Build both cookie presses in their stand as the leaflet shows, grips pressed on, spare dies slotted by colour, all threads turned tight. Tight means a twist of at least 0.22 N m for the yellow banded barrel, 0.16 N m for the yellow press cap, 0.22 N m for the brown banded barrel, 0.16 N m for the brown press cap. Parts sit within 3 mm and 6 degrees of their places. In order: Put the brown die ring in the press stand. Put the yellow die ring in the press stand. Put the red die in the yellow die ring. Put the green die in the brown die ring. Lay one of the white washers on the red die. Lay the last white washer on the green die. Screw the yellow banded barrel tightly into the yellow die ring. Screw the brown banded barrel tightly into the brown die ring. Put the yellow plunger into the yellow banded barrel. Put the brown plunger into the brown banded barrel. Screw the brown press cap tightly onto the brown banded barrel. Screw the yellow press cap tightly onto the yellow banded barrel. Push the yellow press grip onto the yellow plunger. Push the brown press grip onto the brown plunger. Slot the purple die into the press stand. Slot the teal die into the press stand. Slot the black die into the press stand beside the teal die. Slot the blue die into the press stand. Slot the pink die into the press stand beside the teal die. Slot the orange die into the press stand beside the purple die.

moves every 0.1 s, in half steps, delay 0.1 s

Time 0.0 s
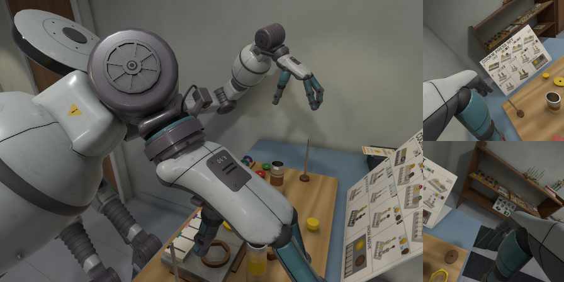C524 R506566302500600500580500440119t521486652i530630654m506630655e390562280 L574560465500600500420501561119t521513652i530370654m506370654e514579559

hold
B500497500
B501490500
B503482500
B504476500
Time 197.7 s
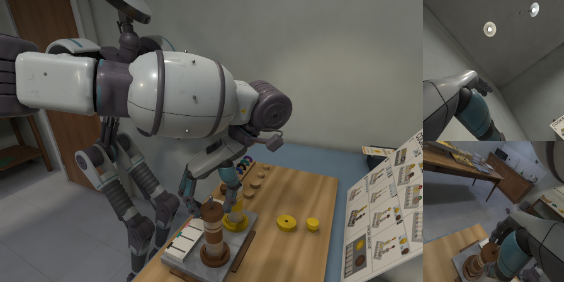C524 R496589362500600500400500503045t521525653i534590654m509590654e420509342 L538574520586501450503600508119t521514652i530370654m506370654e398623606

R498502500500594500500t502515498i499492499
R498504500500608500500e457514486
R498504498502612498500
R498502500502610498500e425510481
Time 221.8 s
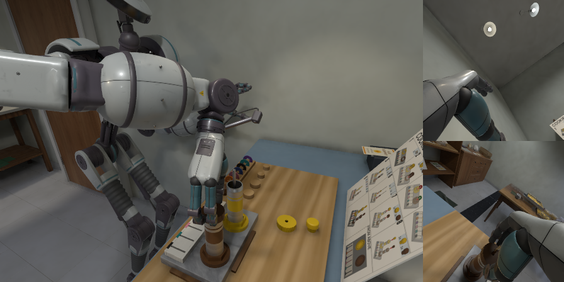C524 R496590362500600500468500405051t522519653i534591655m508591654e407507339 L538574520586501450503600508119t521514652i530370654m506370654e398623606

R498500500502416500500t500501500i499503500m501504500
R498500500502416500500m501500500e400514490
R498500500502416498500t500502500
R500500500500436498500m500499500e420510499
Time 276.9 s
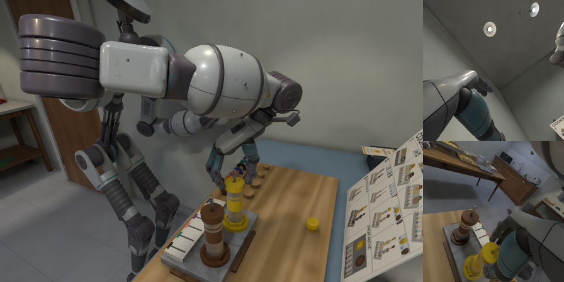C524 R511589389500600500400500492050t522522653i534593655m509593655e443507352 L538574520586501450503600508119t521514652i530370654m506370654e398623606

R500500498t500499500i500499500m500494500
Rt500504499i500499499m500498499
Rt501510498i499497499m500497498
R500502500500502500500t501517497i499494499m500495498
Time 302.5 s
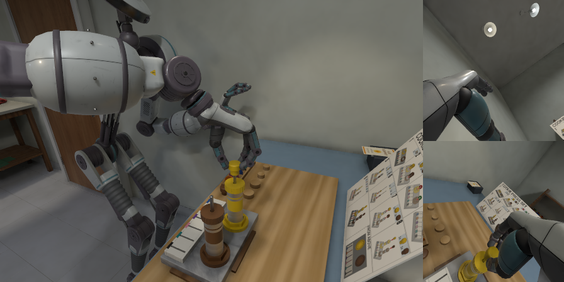C524 R511576389503600499600497501022t520535653i534576654m508577653e383503338 L537574520586501450504600508119t521514652i530370654m506370654e398623606

R500512496
R500504498e500492502
R500498498
R500494500
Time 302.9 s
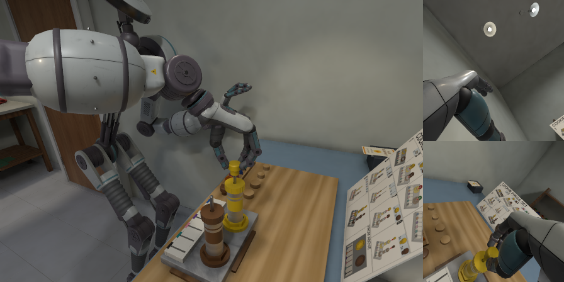C524 R511575389502600500600498501022t520535653i534576654m508577654e382502338 L538574520586501450503600508119t521514652i530370654m506370654e398623606

R500494500
Rt503522493i498489496m500490496
Rt503520494i498490497m500491497
hold
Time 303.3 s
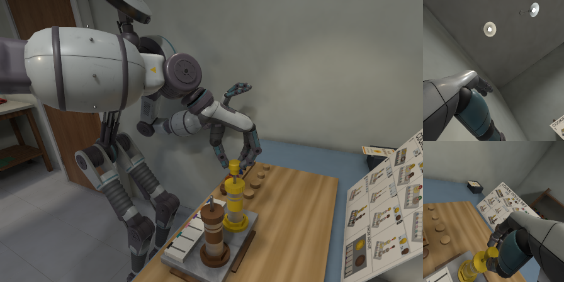C524 R511575389502600500600498501022t520535653i534576654m509578654e382502339 L538574520586501450503600508119t521514652i530370654m506370654e398623606

hold
R500504500
R500508500
R500508500
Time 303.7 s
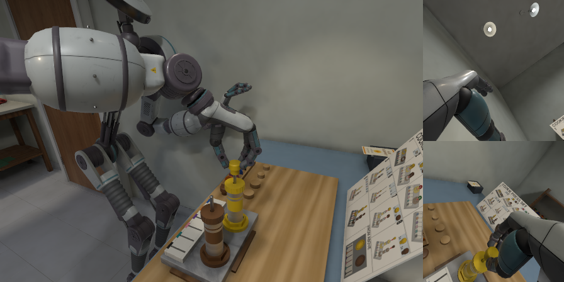C524 R511575389502600500600498501022t521535653i534577655m509578654e382502339 L538574520586501450503600508119t521514652i530370654m506370654e398623606

R500506500t502515496i498492497m500493497
R500504500t501505499i499497499m500498499
R500502500t500499500i500501500m500501500
hold
Ri500501500m500501500
Rt500499500i500501500m500501500
Rt500497500i500503500m500503500
Rt501493500i500509500m500508500
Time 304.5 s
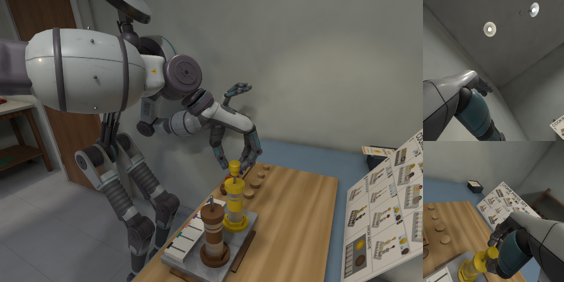C524 R511575389502600500600498501026t520533653i534579655m509580654e382502338 L538574520586501450503600508119t521514652i530370654m506370654e398623606

Rt501493500i500510500m500509500
Rt501496500i500507500m500506500
Rt500501500i500501500m500501500
R500486500500502500500t500499500i500502500m500502500
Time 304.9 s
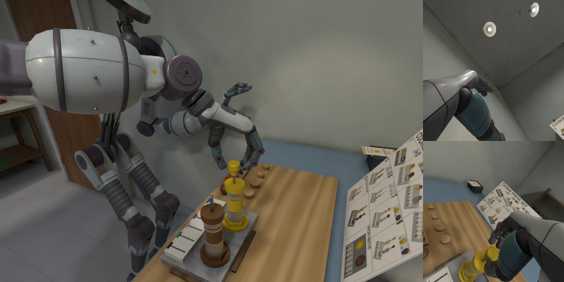C524 R511576389502600500600498501042t521526653i534589655m509589654e382502338 L538574520586501450503600508119t521514652i530370654m506370654e398623606

R498466502500504500500m500503500
R497460518500508500500
R494472544500512500500i499501500
R491498568498516500500e538476506
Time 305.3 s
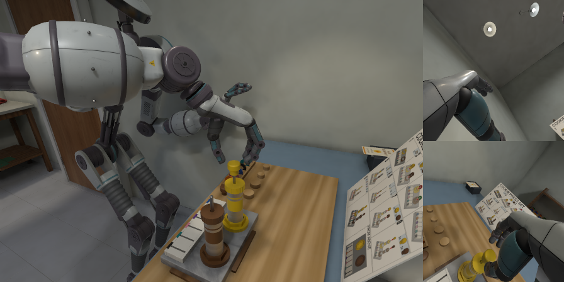C524 R511571390502600500600498498045t521525653i534590655m509591654e382500339 L538574520586501450503600508119t521514652i530370654m506370654e398623606

R491524586498518500500e556480504
R491538586500518500500e566488505
R491540574500518500500e564496503
R491540562500516498500e562500505
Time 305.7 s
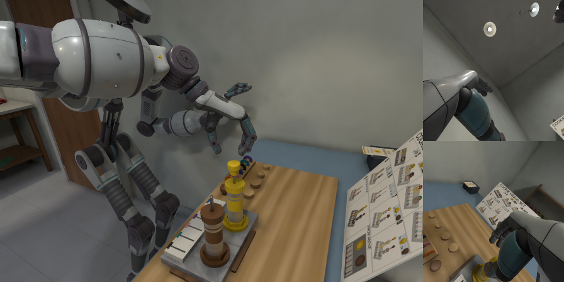C524 R509573406502600499599498486046t521525653i533591655m509592654e392497340 L538574520586501450503600508119t521514652i530370654m506370654e398623606

R491544564500516498500
R491554568500518500500
R491568572500520500500e605520516
R491580568500522500500e613534521
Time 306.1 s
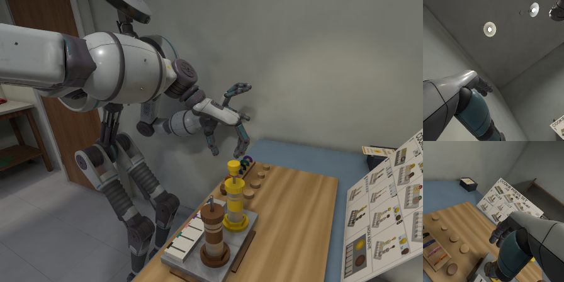C524 R507582419503600499596497474046t521525653i533591655m509592654e407498341 L538574520586501450503600508119t521514652i530370654m506370654e398623606

R494588560500522500500e613546525
R494594546500522500500e601560524 Le500500502
R495598530500522500500e583570519
R499582516500518498500e559562516
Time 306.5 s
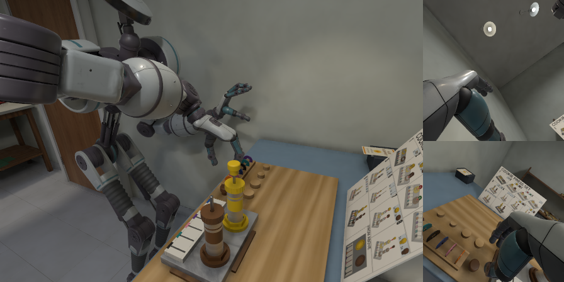C524 R505601431502600499591497459046t521525653i533591655m509592654e430508346 L538574520586502450503600508119t521514652i530370654m506370654e398624606

R496572506500510500500e536554511
R500538502e516526505
R498516500
R500504500500500500500
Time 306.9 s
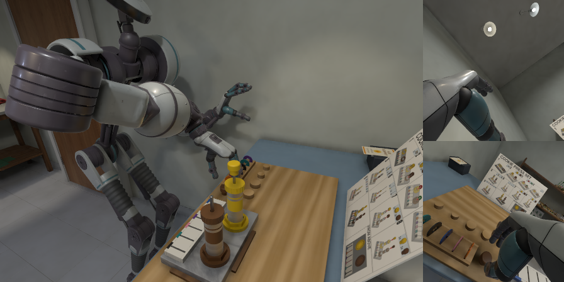C524 R505614433503600498587497451046t521525653i533591655m509592654e438518349 L538574520586501450503600508119t521514652i530370654m506370654e398623606

R500500500
hold
R502510498
R502526496
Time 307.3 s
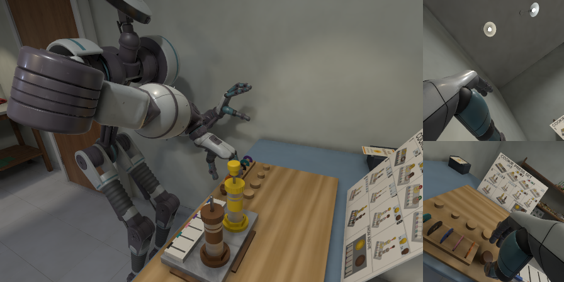C524 R505615433503600498587497451046t521525653i533591655m509592654e438518349 L538574520586501450503600508119t521514652i530370654m506370654e398623606

R502538496
R502538496e506522502
R502530498t500504500i500496500m500497500e506516502
R500516500t500505500i500495500m500495500e504508502
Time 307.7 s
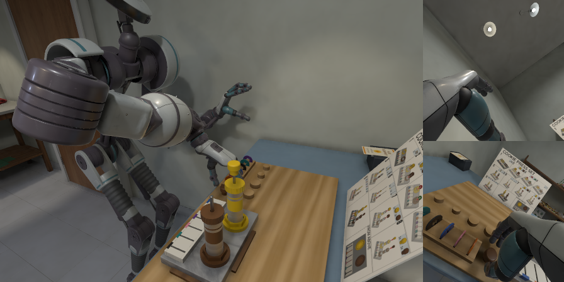C524 R506622432503600498587497451046t521525653i533591655m509592654e439523349 L538574520586501450503600508119t521514652i530370654m506370654e398623606

Ri500495500
R500502500t500504500i500495500m500496500
Rt500503500i500495500m500496500
Rt500503500i500495500m500496500
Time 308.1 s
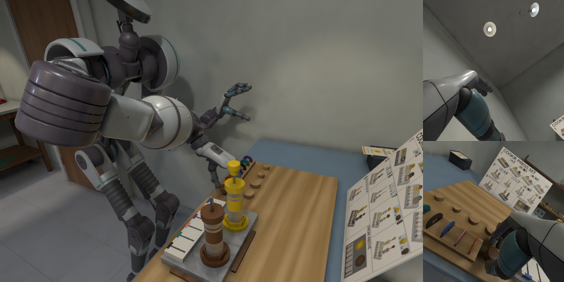C524 R506623432503600498587497451034t521531653i533584655m509586654e440524349 L538574520586501450503600508119t521514652i530370654m506370654e398623606

Rt500503500i500495500m500496500
Rt500504500i500495500m500496500
Rt500504500i500495500m500496500
Rt500499500i500500499m500496500
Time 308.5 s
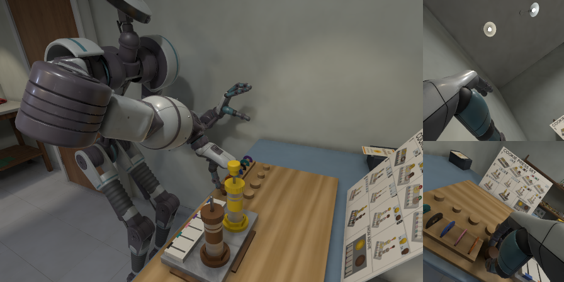C524 R506623432503600498587497451026t521533653i533579655m509581654e440524349 L538574520586501450503600508119t521514652i530370654m506370654e398623606

Ri500501499m500495500
R500484500500498500500t501506499i500496499m500499499
R500460500500494500500t501512498i500493499m500498499
R500428498500488500500t501511498i500495500m500499499e470444489
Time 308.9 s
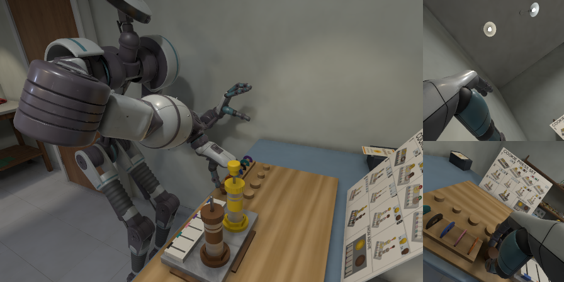C524 R506621432503600498588497452025t521533653i534578654m509579654e439523349 L538574520586501450503600508119t521514652i530370654m506370654e398623606

R500402498500480500500t501510498i499495499m500497499e455422486
R498388492500476500500t501511497i499494498m500496498e435412481
R497386482500474500500i499493498e417414483
R495392468502474502500t501512497m499495498e397424478 Le500506500
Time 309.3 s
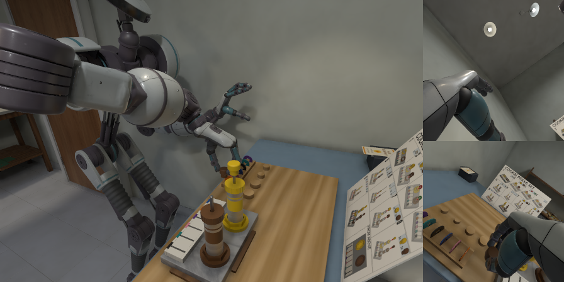C524 R506602431503600498594496465023t521535653i534578655m509579654e431509346 L538574520586501450504600508119t521514652i530370654m506370654e398622606

R494394456502474502500t501513497i498492498e381438479
R492398440500474500500t502514497e369450481
R489416425500474500500m500495498e359474480
R490424414502474500500e359508482
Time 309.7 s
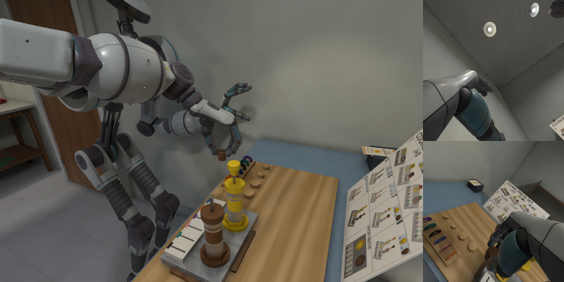C524 R504581421503600499599497483023t521535653i534578655m508579654e408496342 L538574520586501450503600508119t521514652i530370654m506370654e398623606

R488436403502474502500e365536482
R486448397500474502500e378538489
R484456393500474500500e396532500
R486460393500474500500e412542500
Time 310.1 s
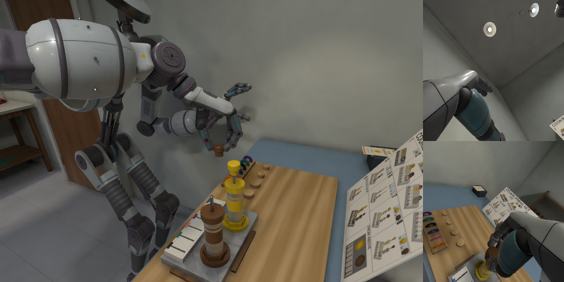C524 R501568402503600500600497502023t521535653i534578655m509579654e381500339 L538574520586501449504600508119t521514652i530370654m506370654e398623606

R486464391500474500500e428548501
R484470389500474502500e442540502
R485474387500474500500e452526504
R484490395500474500500e468518505
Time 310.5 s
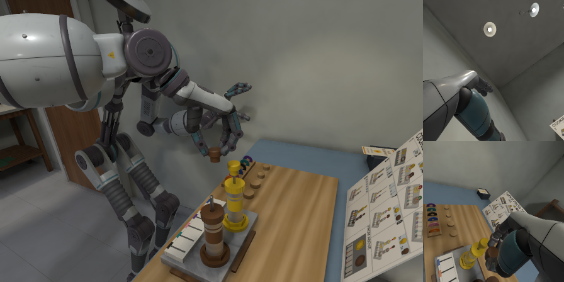C524 R498561380503600501598497520023t521535653i534578655m509579654e364508339 L538573520586501450504600508119t521514652i530370654m506370654e398623606

R486510407500476500500
R491528436500482502500
R497540468498490502500
R500538492498494502500i499491497
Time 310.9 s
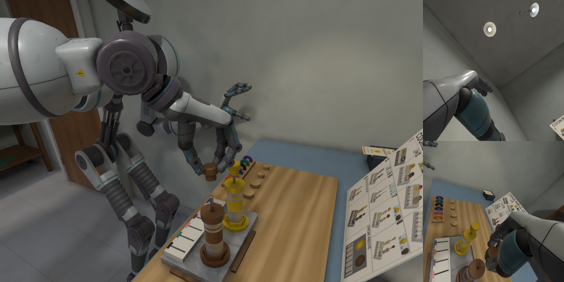C524 R496563363503600502594496534023t521535653i534578655m509579654e359512340 L538574520586501450503600508119t521514652i530370654m506370654e398623606

R500520500
hold
hold
hold
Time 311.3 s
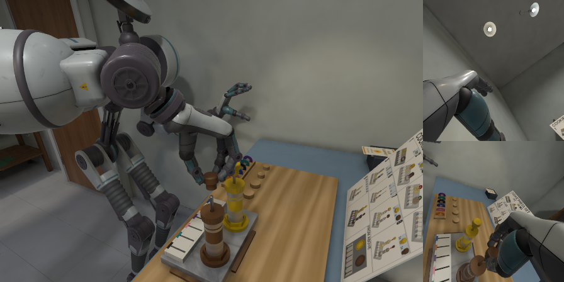C524 R496567362503600501593497536023t521535653i534577655m509579654e360514339 L538574520586501450503600508119t521514652i530370654m506370654e398623606

hold
R500502498504500500500
R500504496508500500500
R500506494508500500500
R500504494508500502500
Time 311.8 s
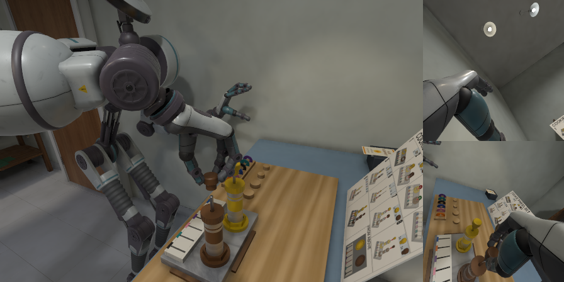C524 R496567362502600504593496536023t521535653i534577655m509579654e360514339 L538574520586501450503600508119t521514652i530370654m506370654e398623606

hold
hold
hold
R500516500502500500500
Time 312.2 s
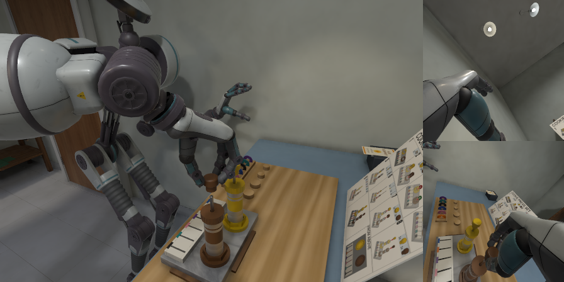C524 R496568362502600507593496536023t521535653i534577655m509579654e360514339 L538574520586501450503600508119t521514652i530370654m506370654e398623606

R500530500
R500534498
R502526498500500498500
R500516500
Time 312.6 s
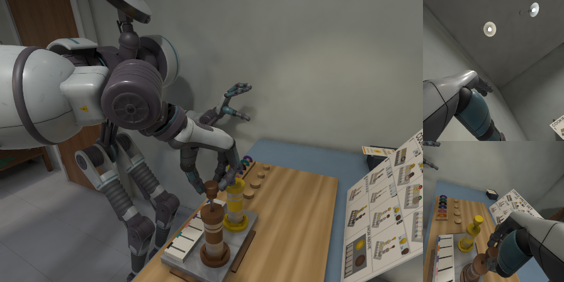C524 R496573362501600508593496536023t521535653i534577655m509579654e360516339 L538574520586501450503600508119t521514652i530370654m506370654e398623606

hold
hold
hold
R500508502t502517495i498489496e500492502
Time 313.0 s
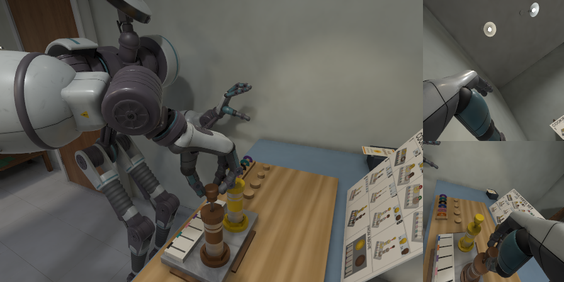C524 R496574362502600508593495536023t521535653i534577655m509579654e360516339 L538574520586501450503600508119t521514652i530370654m506370654e398623606

R500516502t503526492i497485495m500490497e500494500
R500520502t504528491i497484494m500489496
R500526500i497483494
R500534498t504528491
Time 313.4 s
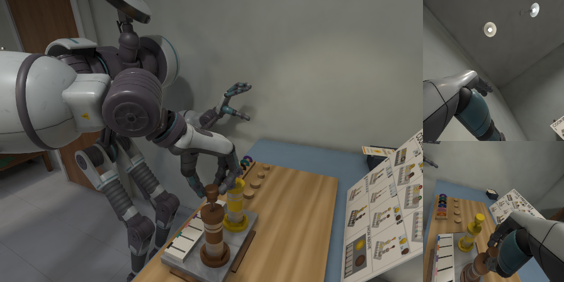C524 R496575362503600508593494536022t521536653i534577654m509578654e360515339 L538573520586501450504600508119t521514652i530370654m506370654e398623606

R500538498i497486495m499488495
R500538498
hold
hold
R500524498
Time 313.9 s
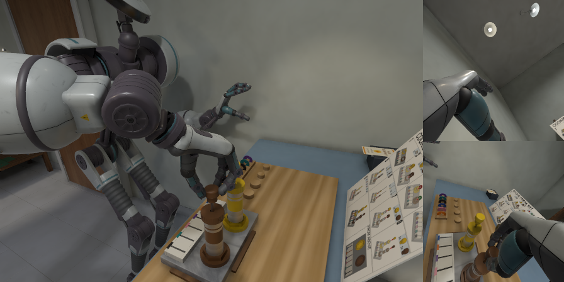C524 R496576362503600508593494536022t521536653i534577654m509578653e360516339 L537574521586501450504600508119t521514652i530370654m506370654e398623606

R500512498
R502504498
R500498500
R500494500
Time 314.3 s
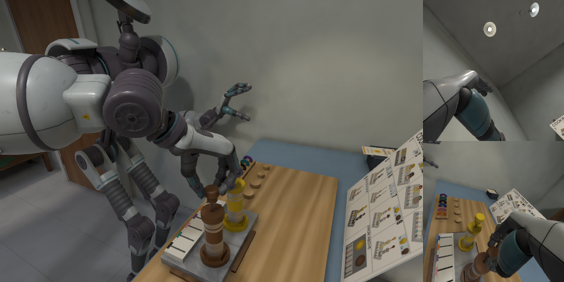C524 R496576362502600508593495536022t521536653i534577654m509578654e360516339 L538574520586501450503600508119t521514652i530370654m506370654e398623606

R500494500
hold
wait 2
R500504500
R500508500
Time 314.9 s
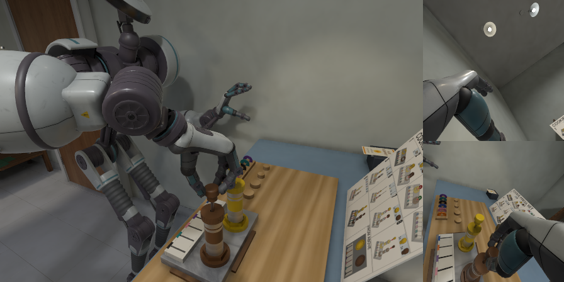C524 R496575362502600508593495536022t521536653i533577654m509578654e360516339 L538574520586501450503600508119t521514652i530370654m506370654e398623606

R500508500
R500506500t502521494i499489497m500491497
R500504500t501507498i500496499m500497499
R500502500t500499500i499500500m500501500
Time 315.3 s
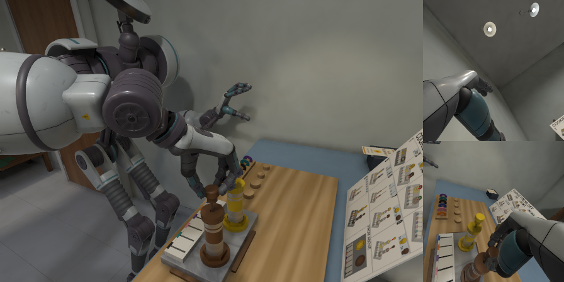C524 R496576362502600508593495536022t521536653i534577654m509578654e360516339 L538574520586501450503600508119t521514652i530370654m506370654e398623606

Ri499501500
Rm500501500
Rt501500500i500501500m500501500
Rt500498500i500503500m500503500
Rt500494500i500509500m500508500
Rt500492500i500511500m500510501
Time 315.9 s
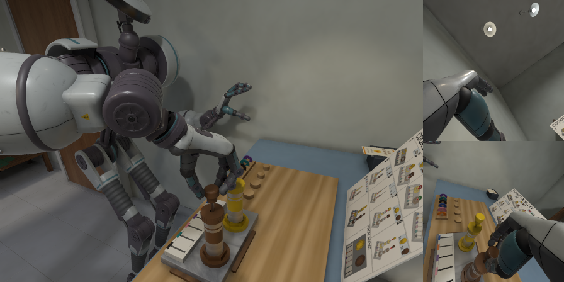C524 R496576362502600508593495536029t521532653i534581655m509582654e360516339 L538574520586501450503600508119t521514652i530370654m506370654e398623606

Rt501495500i500507500m500506501
R500496500t501504500i500498500m500499500
R500476500t501509500i500491500m500493500
R500450502500496500500t500512500i500489500m500490500
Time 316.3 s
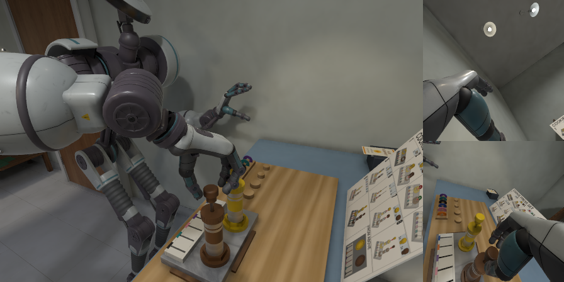C524 R496575362502600508593495536038t521529653i534587655m509588654e360516339 L538574520586501450503600508119t521514652i530370654m506370654e398623606

R505430518498492500500t500510500i500490500m500489500e512476500
R512426539498488500500t500503500i500495500m500495500e522468499
R523456569498486502500t500503500i500497500m500495500
R530494593498484502500t500504499i500497499m500498499
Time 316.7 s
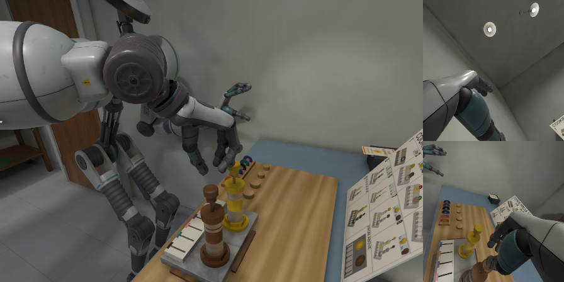C524 R497562367502600507591495541018t522539653i534576655m509577655e362512339 L538573520586501450504600508119t521514652i530370654m506370654e398623606

R534524607500484502500t500499500i500499500m500499500e558484492
R534530607500484500500t500501500i500499500m500499500e562480495
R532532607498484500500t501510497i499495498m500495498e572478497
R532534609498484500500t500500501i499500500m500499500e576484497
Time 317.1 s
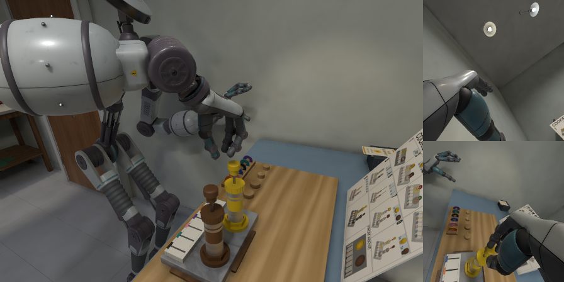C524 R504566388500600506586497551014t522540653i534574655m509575654e374508338 L538574520586501450503600508119t521514652i530370654m506370654e398623606

R534534609500486498500t499499501i500501501e584486501
R534534607500486498500i501503501e584484503
R532532607500484498500t500499500e590484508
R532534607498484500500e600486512
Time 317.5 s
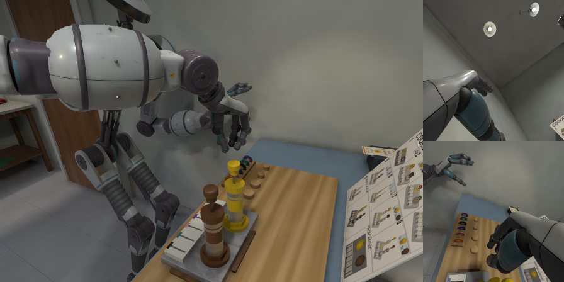C524 R511572410500600505580497560012t521542654i534574655m509574654e391504338 L538574520586501450503600508119t521514652i530370654m506370654e397623606

R534532609498484500500e603486516
R534532609500484498500e605490522
R532534607500484498500e607494528
R532532607500484498500e609494534
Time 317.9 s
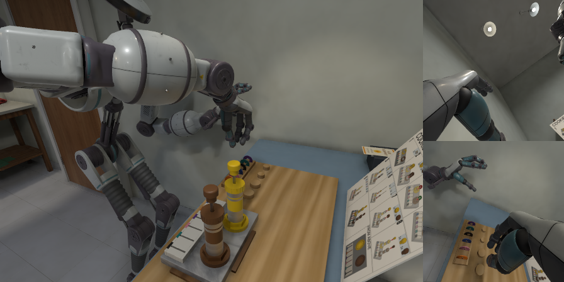C524 R517579433499600503572498569013t521542653i534575654m509574654e412501342 L538574520587501450503600508119t521514652i530370654m506370654e397623606

R534530607498484498500e610492541
R532534609498484498500e612502547
R532532607498484498500e608504550
R534532607500484498500e606506556
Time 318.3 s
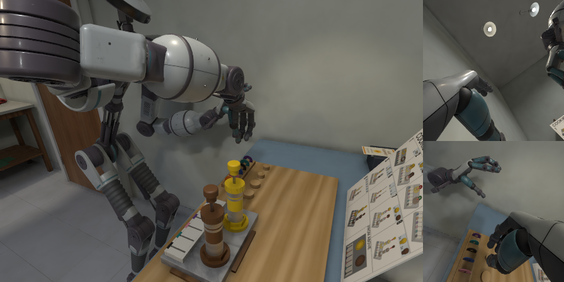C524 R524586455499600501564499577013t521542653i534575654m509574654e435500350 L538574520587501450503600508119t521514652i530370654m506370654e397623606

R532536607500486500500e604512560
R532538605500486498500e599516566 Le502502502
R528552591500484498500e590526562
R521576573498484498500e576546553 Le502504502
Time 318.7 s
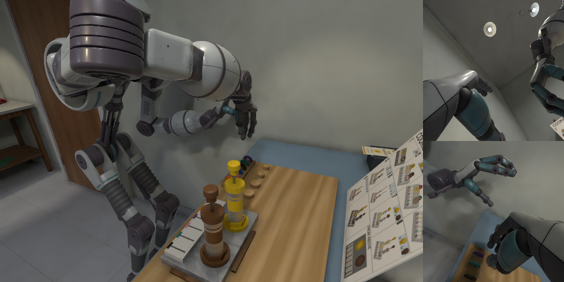C524 R531593477499600501555500584013t521542653i534575654m509574654e457501363 L538574520587501450503600508119t521514652i530370654m506370654e397622606

R514572543500488498500e551544536
R505562516e525536517
R500536500e508524504
R498514498500500498500
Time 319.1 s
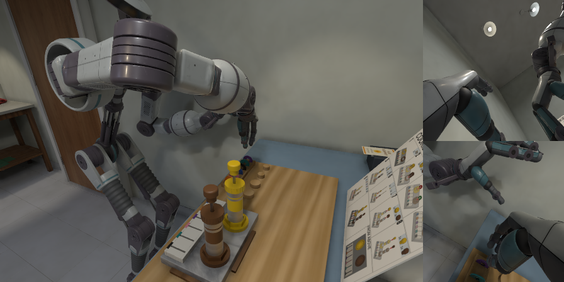C524 R533607485499600500549500587013t521542653i534575654m509574654e469509371 L538574520586501450503600508119t521514652i530370654m506370654e398623606

hold
hold
R500500500
hold
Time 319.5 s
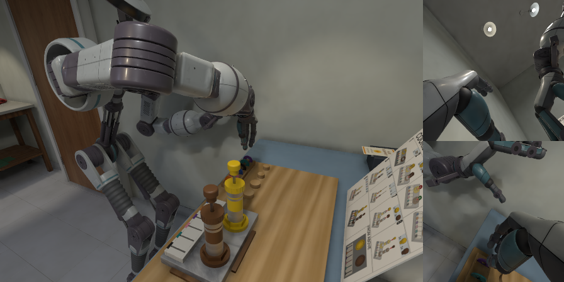C524 R533608485500600500549500587013t521542653i534575654m509574654e469511371 L538574520586501450503600508119t521514652i530370654m506370654e397622606

R500508498
R504522496
R506536496
R506546496
R504546496
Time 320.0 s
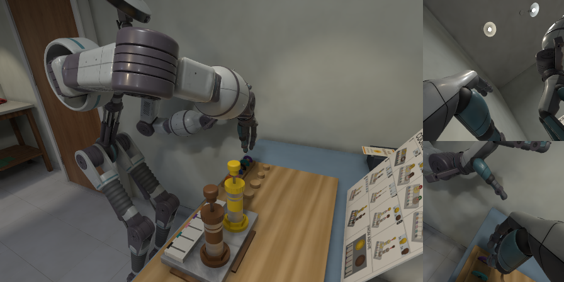C524 R534612484500600500549500587013t521542653i534575654m509574654e469513371 L538574520586501450503600508119t521514652i530370654m506370654e397622606

R502540496e506520502
R502528498t500503500i500497500m500497500
R500516500t500505500i500496500m500495500
R500504500i500495500
